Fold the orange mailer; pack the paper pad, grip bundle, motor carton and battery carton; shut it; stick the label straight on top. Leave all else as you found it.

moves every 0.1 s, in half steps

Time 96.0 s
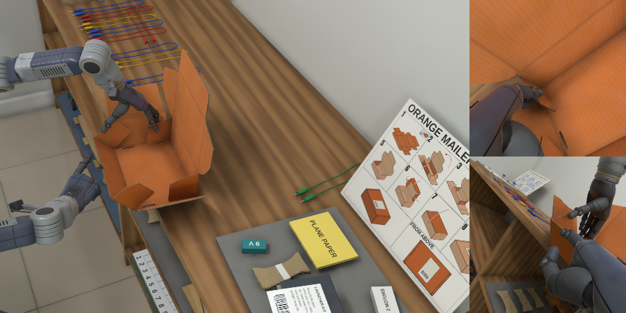C541 R417785544510582556526444578000t538584586i527643597m505540564r490537558l478537555e340755460 L443761582480598492409478465096t515522619i521381618m504383621r488386618l472388597e357729595

R485550555524514504500e491494515
R508542542516510502500e520508506
R527528528e540514500
R528504513e535512499
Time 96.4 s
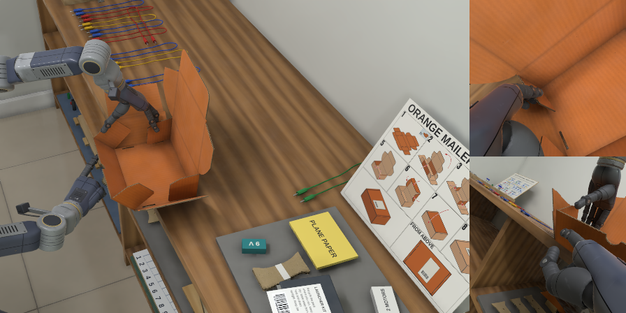C541 R419793553512577562531437571000t538584586i527643597m505540564r490537558l478537555e342756462 L443761582480598492409478465096t515522619i521380617m504383621r488386618l472388597e357729595

R519484504500500500500 Lm502502500
R514474500494500502500
R513472499491498504500
R515474497488498503500i499500500 Lm502501501
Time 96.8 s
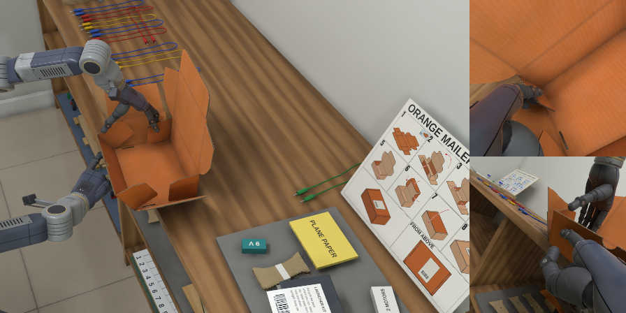C541 R423788553510581558531442575000t538584586i527643597m505540564r490537558l478537555e346757462 L443761582480598492409478464096t515522619i521379617m504384621r488386618l472388597e357729595

R518476498488500503500i499501499
R519478500489500505500i498502498e517496527
R519482500489500505500e517496527 L496502498501500497500
R512490497i497502497e509496518 L495508496506500487500i499500499m502501500
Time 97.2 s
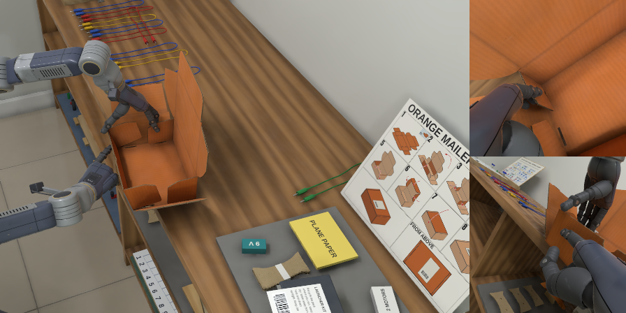C541 R427784553508586551533450580000t538584586i527644596m505540564r490537558l478537555e350756467 L443762582482598493409480464096t515522619i521379617m504384622r488386618l472388597e356729595

Ri497501498 L493512497509500480500
Ri497502497 L492512495509500477500m502500500
Ri498500499 L494514494510500475500i499497498
Ri500499500 L494516494510500475500
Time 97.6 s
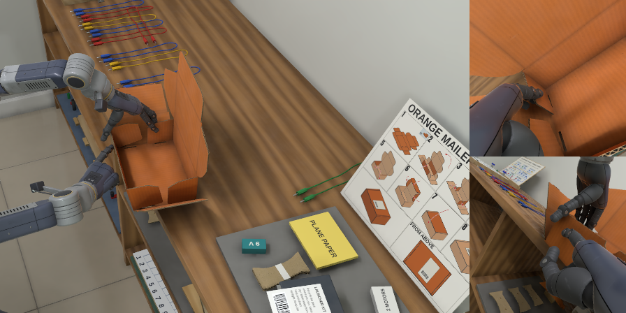C541 R427784553508586551533450580000t538584586i525644596m505540564r490537558l478537555e350756468 L442765582500600499407499463096t515522619i521381618m505383621r488386618l472388597e347737593

Ri501499502 L495512496509500480500t499500500m502501500
Ri503499502 L498506497505500490500t498496502
Ri503497505 Lt498494503m501502501
Ri502499502 L499500498t499494503
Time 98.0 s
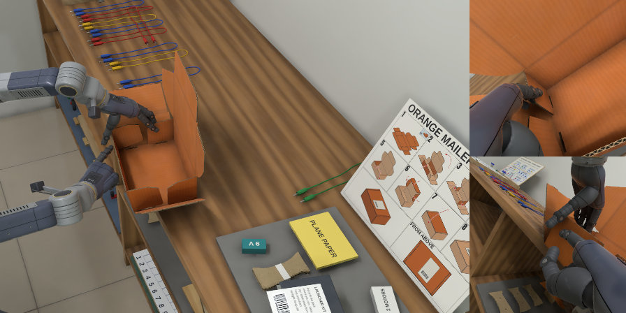C541 R427784553508586551533450580000t538584586i528642599m505540564r490537558l478537555e350756468 L442766582506600502407507463096t513520620i521380618m505383621r488386618l472388597e342741591

Ri500501499 Lt501496502
Ri498502497 Lt502499501i498497498m502501500
Ri499503496
Ri499504495 Lt502487505
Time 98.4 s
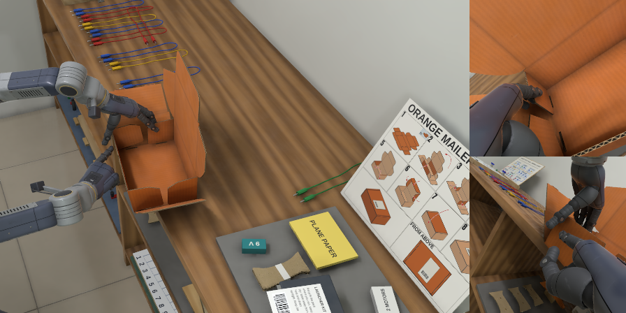C541 R427784553508586551533450580000t538584586i527642599m505540564r490537558l478537555e350756468 L442766582506600502407506463096t514520620i520379617m505383621r488386618l472388597e342741591

Ri500505494 Lt502479507
Lt502481506i498499499
Ri500501498 Lt500492502i497499499m503502500
Lt500501500i496499499m504501500
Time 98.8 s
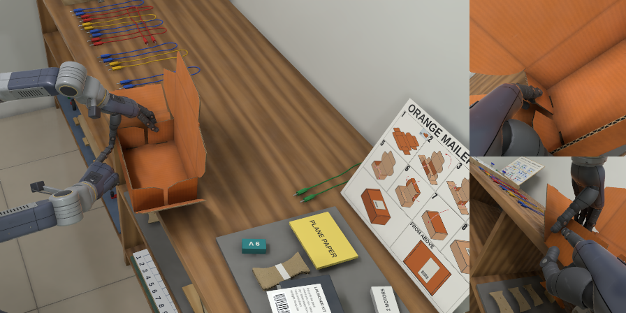C541 R427784553508586551533450580000t538584586i527645595m505540564r490537558l478537555e350756468 L442766582506600502407506463096t515502626i520380617m505384621r488386618l472388597e342741591

Ri500498502 Lt499505499i496497498m504500500
hold
hold
Ri500499501
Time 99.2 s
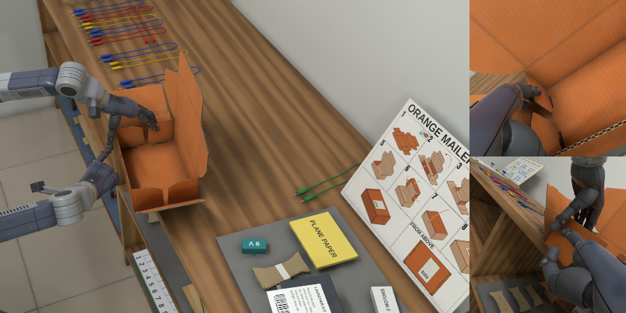C541 R427784553508586551533450580000t538584586i527644596m505540564r490537558l478537555e350756468 L442766582506600502407507463096t515508624i520378616m505382621r488386618l472388597e342741591

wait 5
L498498497
hold
hold
hold
R482500490500506500500 L498500497
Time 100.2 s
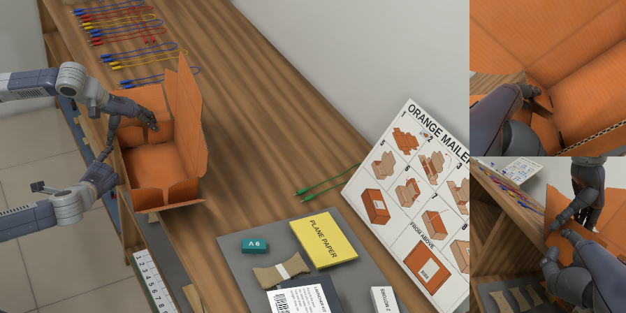C541 R427784553508586551533450580000t538584586i527643597m505540564r490537558l478537555e350756468 L442766582506600502407507463096t515508624i520378616m505382621r488386618l472388597e342741591

R470500479500512500500
R482494450501508494500 L498500497
R501490421500498488500e478502459
R511490407497492488500e475496487
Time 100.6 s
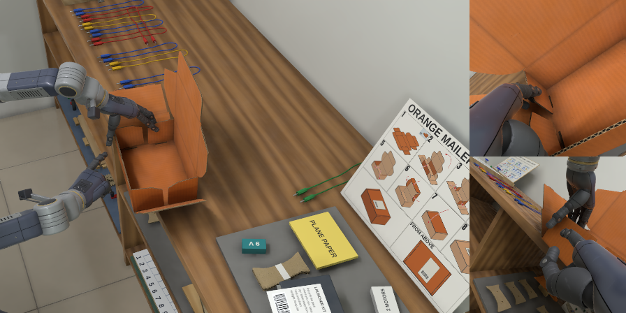C541 R424783543514585551534448578000t538584586i527643597m505540564r490537558l478537555e344757458 L442766582506600502407507463096t515508624i520378616m505382620r488386618l472388597e342741590

R513490406498492489500e478494502 L499500498
R519488407502492492500e492498503
R524486408503492493500e508502502
R531484408504494495500
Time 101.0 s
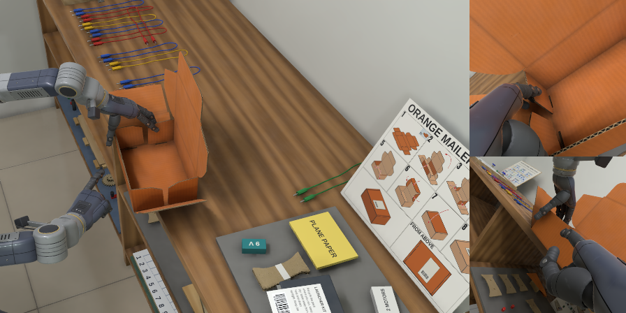C541 R428781523517584552527445579000t538584586i527643597m505540564r490537558l478537555e341756458 L442766582506600502407507463096t515508624i520378616m505382620r488386618l472388597e342741590

R535484411506494498500
R536482412506494498500
R535482411506494498500
R535484411508494497500
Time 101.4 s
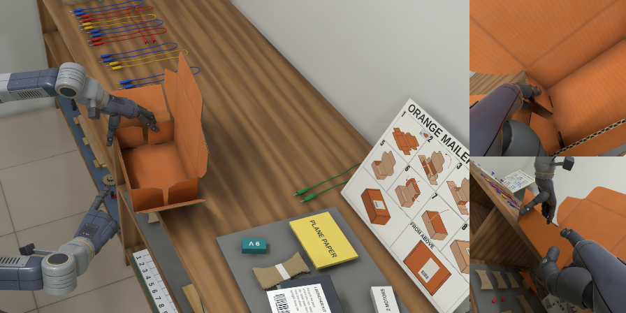C541 R436777504517581556522441578000t538584586i527643597m505540564r490537558l478537555e349759455 L442767582506600502407507463096t515508624i520378616m505382620r488386618l472388597e342741590

R533484419506494498500
R520490449504496500500
R505496482
hold
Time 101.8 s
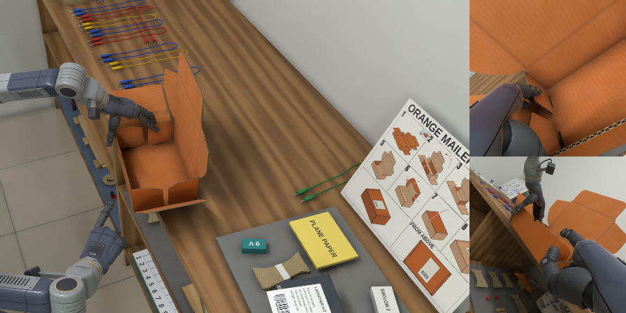C541 R441775493516578560520438576000t538584586i527643597m505540564r490537558l478537555e356760451 L442766582506600502407507463096t514508624i520378616m505382620r488386618l472388597e342741590

hold
hold
R499500498
R500496496t496463530i496462525m500505536r499503535l501498526
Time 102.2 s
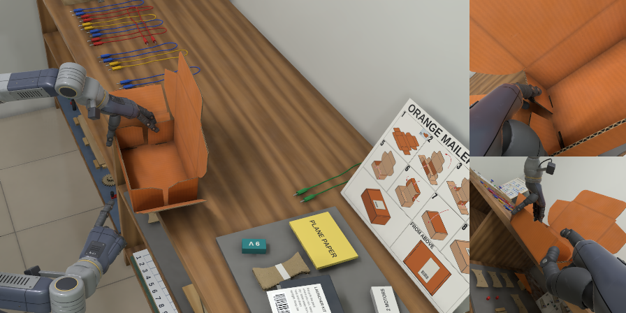C541 R440775493516579560520438576000t538583587i527643597m505540564r491537559l478537555e356760451 L442766582506600502407507463096t515508624i520378616m505382620r488386618l472388597e342741590

R502490492503498501500t484433538i495446528m499540561r497542563l498519550
R504486488504498500500t478434533r497546557l494545551
R505484485506498498500t485458512i498471506m499538526l493545530
R505484485506496498500t489481502i499487502m500516505r500517504l498528507
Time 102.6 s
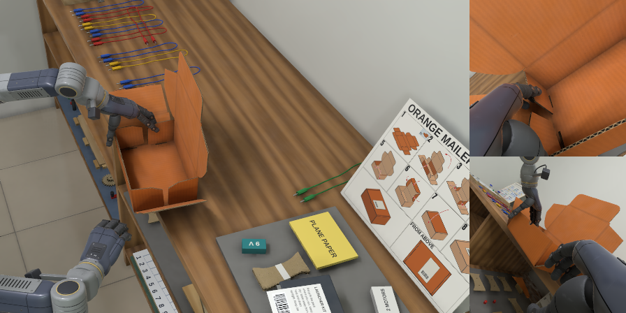C541 R442772490515576563518436574052t519516624i522587625m504579624r488579621l473576610e358760449 L442766582506600502407507463096t515508624i520378616m505382620r488386618l472388597e342741590

R503484486506496498500i499493501m500506501r500506501l499512499
R503484486506498498500t496496500r500503500l500507499
R503484486506498498500
R503484486504496500500
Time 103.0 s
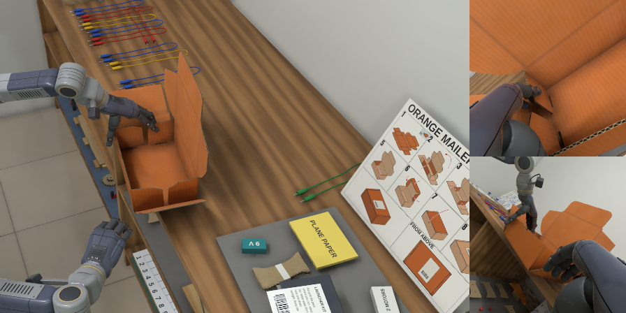C541 R442768488514574566515432572057t515511624i521583626m504583625r488583621l472585609e361761447 L442766582506600502407507463096t515508624i520378616m505382620r488386618l472388597e342741590

R504484488504496500500l500501500
R504484488506498498500
R503484486506498498500
R524488489504494500500
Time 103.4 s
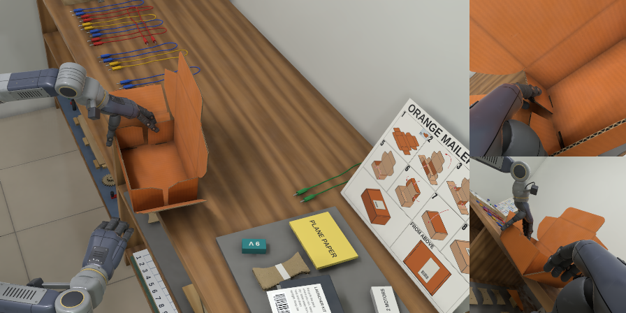C541 R444765485513571569513429569057t515511624i521583626m504583625r488583621l472586609e363761445 L442766582506600502407507463096t515508624i520378616m505382620r488386618l472388597e342741590

R560494497502488499500
R583500504500484500500e602480422
R588502507500484500500e610468431
R584500515500486500500
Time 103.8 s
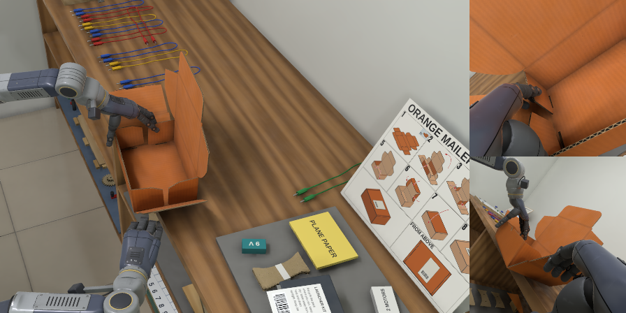C541 R462765486505571571505429570057t515511624i521583626m504583625r488583621l472586609e383757431 L442767582506600502407507463096t515508624i520378616m505382620r488386618l472388597e342741590

R576498525500486500500
R560492535504488500500
R544480546512490497500
R524470551513492499500
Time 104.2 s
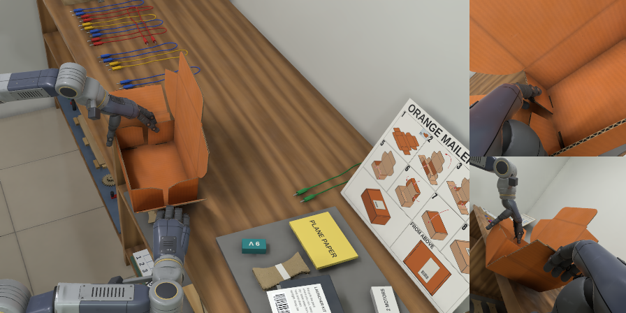C541 R474762495498566575498425566057t515511624i521583626m504583625r488583621l472586609e402748429 L442767582506600502407507463096t515508624i520378616m505382620r488386618l472388597e342741590

R506466553509496499500
R494464554504498500500
R486464556
R482468557
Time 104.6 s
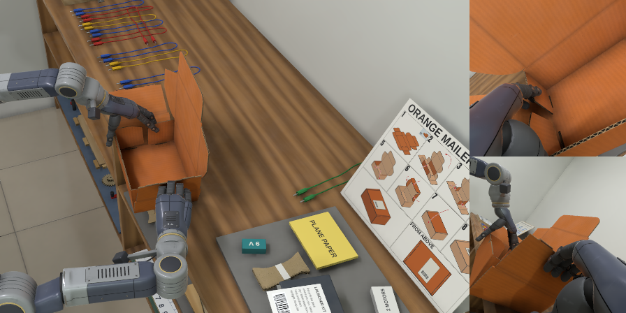C541 R473754507496564576497423564057t515511624i521583626m504583625r488583621l472586609e405747433 L442766582506600502407507463096t515508624i520378616m505381620r488386618l472388597e342741590

R479474559e500504512
R478482562500498500500e505500511
R479490563499496498500
R479498563494494499500
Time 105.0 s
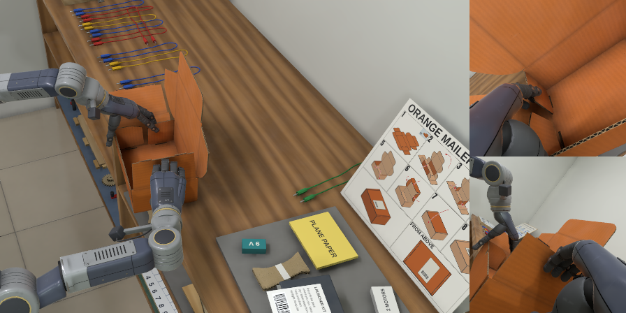C541 R469751521495565576496424565057t515511624i521582626m504583625r488583621l472586609e406748436 L442766582506600502407507463096t515508624i520378616m505382620r488386618l472388597e342741590

R482506561492492498500
R485514555484490498500
R490522544475486497500i501502500
R496524531468484495500
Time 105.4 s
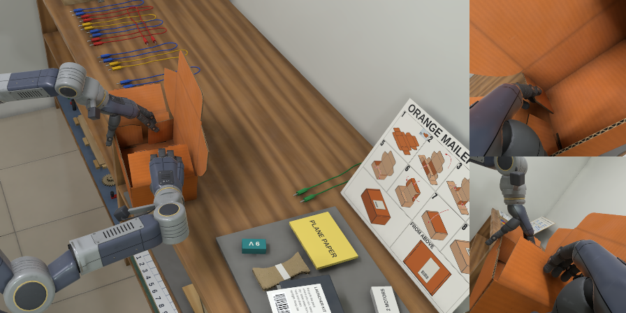C541 R466755531489576564488435575056t515511624i521582625m504583625r488583621l472586609e412744440 L442767582506600502407506463096t514508624i520377616m505382620r488386618l472388597e342741590

R501522521467484493500
R503520515466486491500i500502500
R503520512466488491500
R505522511465490489500i499500500
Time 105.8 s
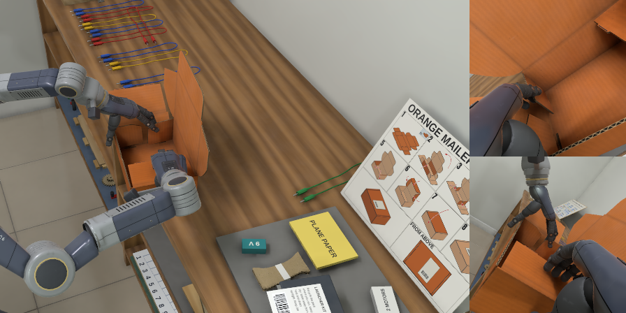C541 R467761534489590542476457587058t515511624i521584625m504583625r488583621l472586609e421735444 L442767582506600502407506463096t514508624i520377616m505382621r488386618l472388597e342741590

R505528511465492489500i500499500e536458522
R503522508473494491500
R501510502m499499501
R499502498496500498500
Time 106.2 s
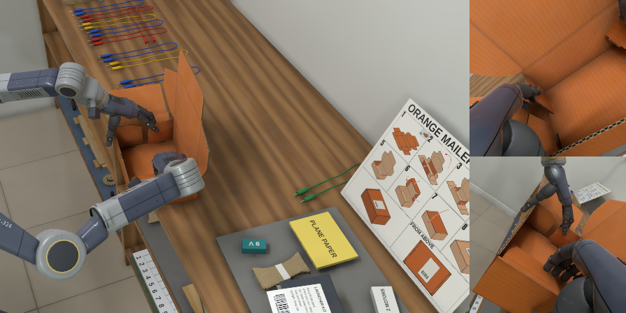C541 R468765535492596527471472592058t515511624i521583625m504584625r488583621l472586609e426729448 L442767582506600502407506463096t514508624i520377616m505382621r488386618l472388597e342741590

hold
hold
R502504503497500499500t500505500m500499500r500495500l500496500
R504506509494498499500
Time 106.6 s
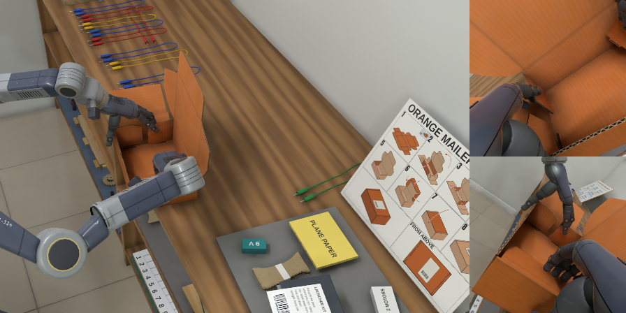C541 R469765535492597525471474592056t515513624i521583625m504584626r488581621l472583609e427729448 L442767582506600502407506463096t514508624i520377616m505382621r488386618l472388597e342741590

R503508508492498498500t500505500r500495500l500496500
R503508501492500498500t500504500r500495500l500496500
R502508496493500497500t500504500r500500501l500496500
R501508494493500497500r500501500l500496500
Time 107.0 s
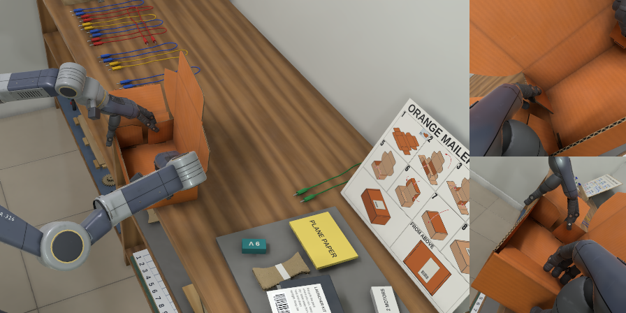C541 R470767536494598519470480593051t515518624i521583625m504583626r488578622l472578609e428727451 L442767582506600502407506463096t515508624i520377616m505382621r488386618l472388597e342741590

R500508496492502498500t500506499i500496500m500498499r500499500l500501500
R501508497492502498500m500497499
R502508496492500495500t500505499i500495499m500496499r500499500l500501500
R502508496492500495500t500504500i499496500r500499500l500499500
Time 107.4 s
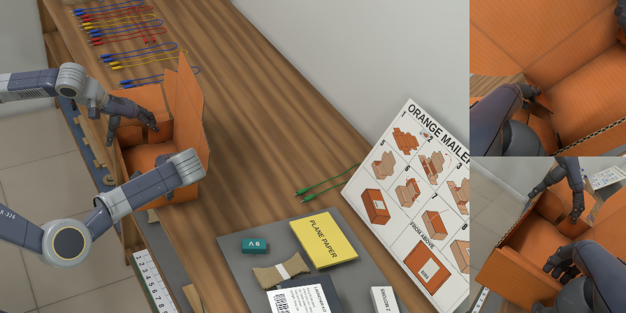C541 R470768535496599514469486594043t515522624i521580625m504580625r488578622l472579609e428726451 L442767582506600502407506463096t515508624i520377616m505382621r488386618l472388597e342741590

R501506494492500498500t500504500i499496500m500497500r500499500l500498500
R501506494492500498500r500498500l500498500
R502508496493500497500t500503500i500496500m500497501r500499500l500497500
R502508496493500497500t500503499i500496499m500497500
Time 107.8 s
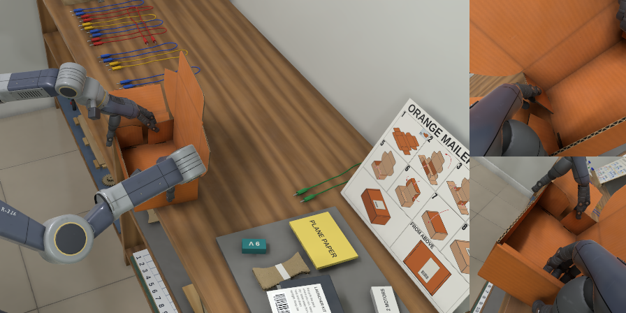C541 R471770534498600508469492595037t515525624i521578625m504578625r488577622l472576609e429724452 L442767582506600502407506463096t515508624i520377616m505382621r488386618l472388597e342741590

R501506494492500498500t500503500i500496500m500497500r500499500l500497500
R500506496492500498500t500503500i500496500m500497500
R500506496493500497500t500502500
R501504494493502497500t500503500i500496500m500497500l500498500
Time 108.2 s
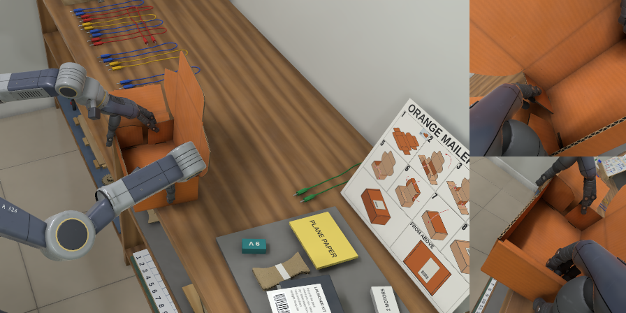C541 R471771533499600502469497595032t516528624i521575625m504575625r488576622l472574609e430723453 L442767582506600502407506463096t515508624i520377616m505382621r488386618l472388597e342741590

R501502494493500497500t500504499i500496500m500497500r500499500l500497500
R501502494t500506498i500495499m500496499
R501502494t500507498i500494499m500496499l500498500
R501500494t500507498i500494499m500496499r500499500l501498500
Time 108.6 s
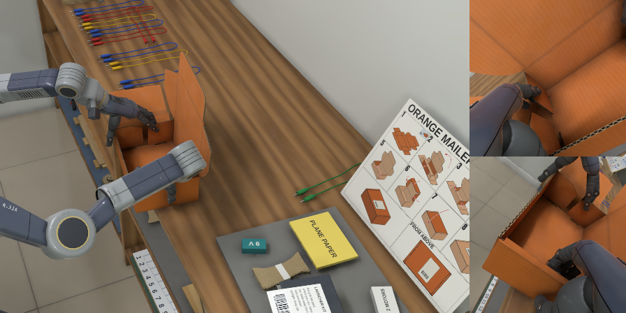C541 R472772532500600500469500595025t516532623i521572625m504572625r488575622l472571609e430722454 L442767582506600502407506463096t515508624i520377616m505382621r488386618l472388597e342741590

R501498494r500498500
R501498494t501508498i500494499
Rt501509498i499493499m500496500r500498500
R501498497t501510498r500498500
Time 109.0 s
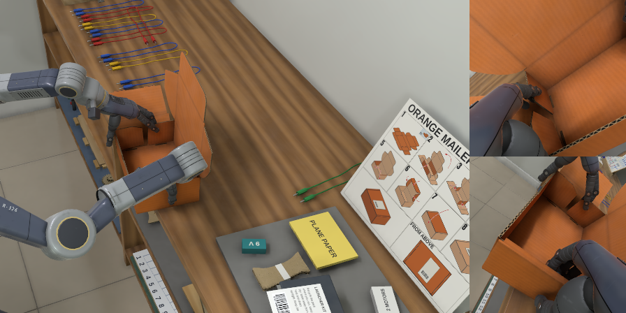C541 R473772532500600500469500595024t516532623i521571625m504572625r488573622l473570609e430722453 L442767582506600502407507463096t515508624i520377616m505382621r488386618l472388597e342741590

Rt501511497i499492498m500495499l500499500
Rt501513496i500490498m500494498r500498500
R497500499t502514496i500489498m500493498r500498500l500498500
Rt502515495r500497500
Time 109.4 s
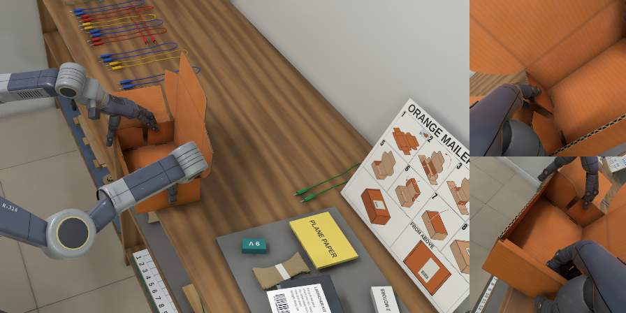C541 R473772532500600500469500595022t515533623i521569625m504570625r488571622l473568609e430722454 L442767582506600502407506463096t515508624i520377616m505382621r488386618l472388597e342741590

R496500500t502517495i500489498
Rt502518493m501494498r500497499
R496500500t502520493i499488497m501493498l500499500
hold
Rt503522492i499487496
